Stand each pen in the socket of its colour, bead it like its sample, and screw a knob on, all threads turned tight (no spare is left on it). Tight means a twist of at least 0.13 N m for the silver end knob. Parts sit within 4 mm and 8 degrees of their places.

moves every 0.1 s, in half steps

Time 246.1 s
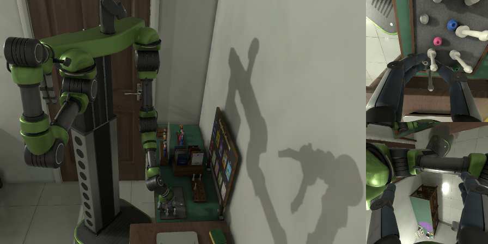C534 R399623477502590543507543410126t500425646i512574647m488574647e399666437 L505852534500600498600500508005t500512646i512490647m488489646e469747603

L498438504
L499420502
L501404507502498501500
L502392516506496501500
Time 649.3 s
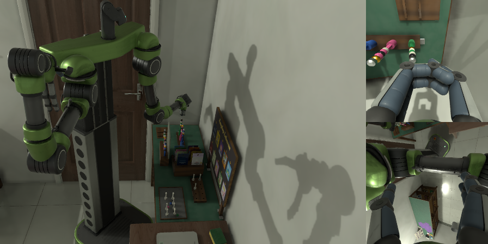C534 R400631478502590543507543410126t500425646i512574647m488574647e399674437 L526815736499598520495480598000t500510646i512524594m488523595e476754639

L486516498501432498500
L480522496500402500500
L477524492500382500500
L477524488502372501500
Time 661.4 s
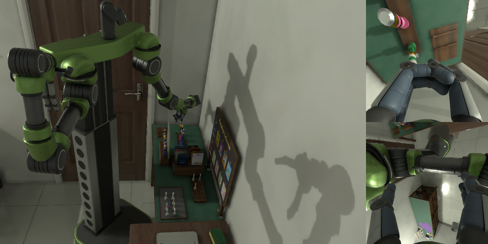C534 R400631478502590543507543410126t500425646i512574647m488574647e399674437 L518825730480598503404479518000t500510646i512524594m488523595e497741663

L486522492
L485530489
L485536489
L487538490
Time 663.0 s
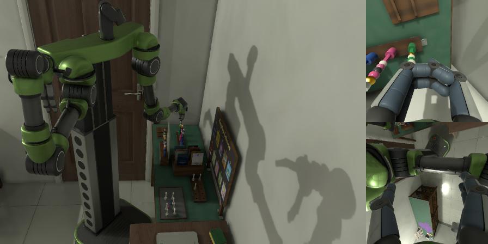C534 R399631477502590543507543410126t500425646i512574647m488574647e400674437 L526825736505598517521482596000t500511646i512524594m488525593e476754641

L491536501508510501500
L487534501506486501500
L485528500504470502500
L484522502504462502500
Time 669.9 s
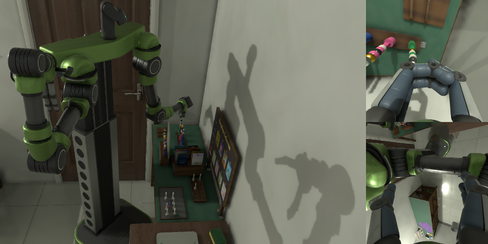C534 R400631478502590543507543410126t500425646i512574647m488574647e399674437 L524818735495598520478479595000t500510646i512524594m488523594e478754640

hold
hold
hold
hold
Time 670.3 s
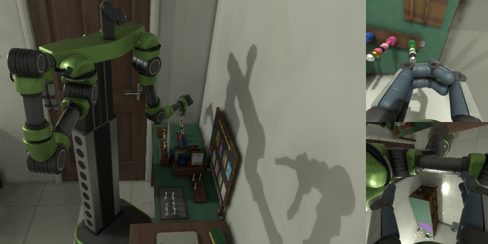C534 R399631478502590543507543410126t500425646i512574647m488574647e399674437 L524815735495598520478479595000t500510646i512524594m488523594e478754640

hold
L497516501
L495530502
L495542502
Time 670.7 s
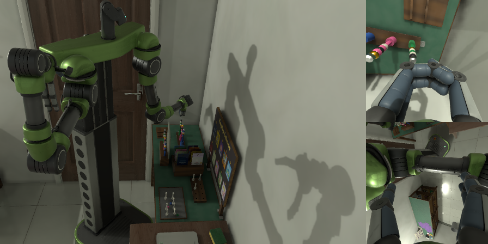C534 R399631478502590543507543410126t500425646i512574647m488574647e399674437 L524817735495598520478479595000t500510646i512524594m488523595e478754640

L497544503
L499538502
L499532502
L497524501
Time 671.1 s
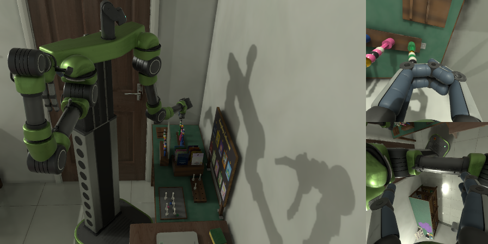C534 R400631478502590543507543410126t500425646i512574647m488574647e399674437 L524823736495598520478479595000t500510646i512524594m488523595e479753641

L497518501
L498510499
L501506498
L502506496
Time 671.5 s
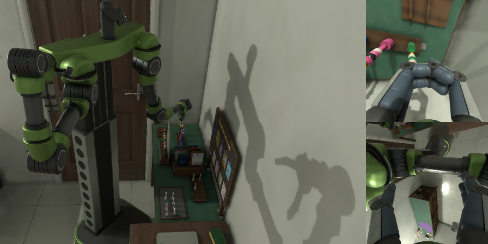C534 R399631478502590543507543410126t500425646i512574647m488574647e399674437 L524825735495598520478479595000t500510646i512524594m488523595e479753641

hold
L503500499
L502494501
L506478502
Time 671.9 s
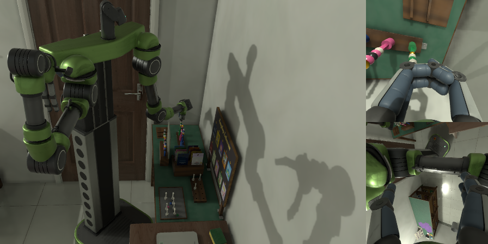C534 R399631478502590543507543410126t500425646i512574647m488574647e399674437 L524825735495598520478479595000t500510646i512524594m488523595e479753641

L507462505
L510448507
L510446507
L508460506
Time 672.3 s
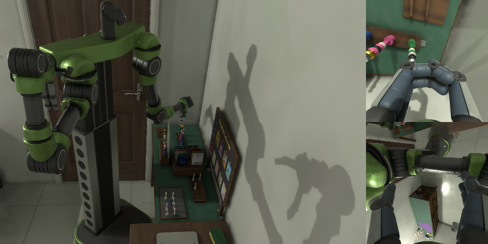C534 R399631478502590543507543410126t500425646i512574647m488574647e399674437 L526818736495598520478479595000t500510646i512524594m488523595e479753641

hold
L501492503
hold
hold
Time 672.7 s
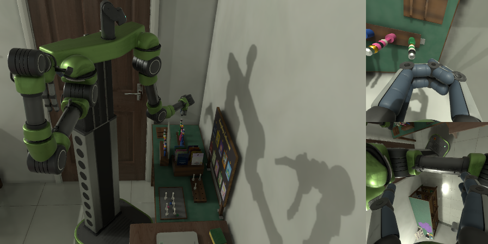C534 R400631478502590543507543410126t500425646i512574647m488574647e399674437 L526815736495598520478479595000t500510646i512524594m488523595e479753641

hold
L496484500
L489464500
L474436500
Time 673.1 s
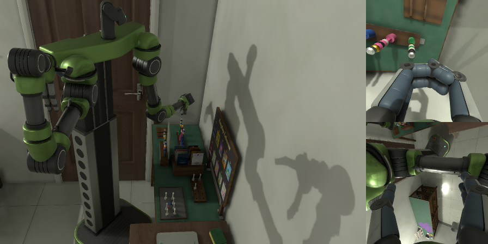C534 R399631478502590543507543410126t500425646i512574647m488574647e399674437 L526812736495598520478479595000t500510646i512524594m488523595e479753641

L455416498
L427416497
L405428494
L388444493
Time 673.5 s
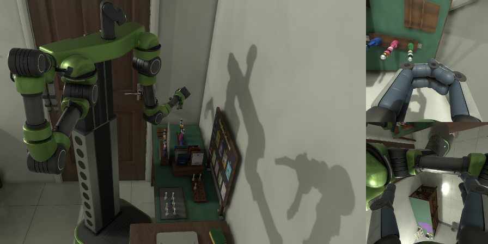C534 R399631478502590543507543410126t500425646i512574647m488574647e399674437 L515800735495598520478479595000t500510646i512524594m488523595e474755637

L385456494
L399468496
L421478497
L451486498
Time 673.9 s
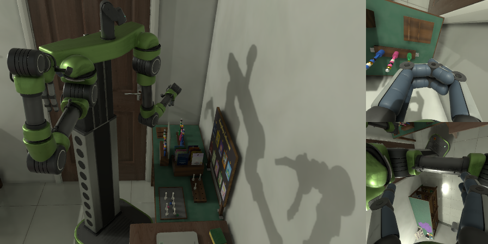C534 R399631478502590543507543410126t500425646i512574647m488574647e399674437 L499794734496598520478479595000t500510646i512524594m488523595e468756631

L474494500
hold
hold
hold
Lt500510500
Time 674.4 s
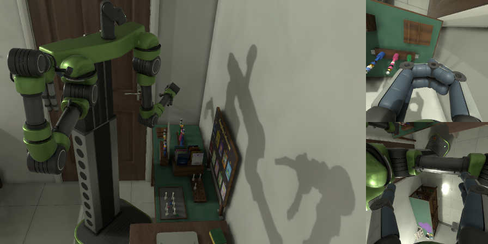C534 R399631478502590543507543410126t500425646i512574647m488574647e399674437 L498794734495598520478479595000t500510646i512524594m488523595e467756629

Lt500516500
hold
hold
hold
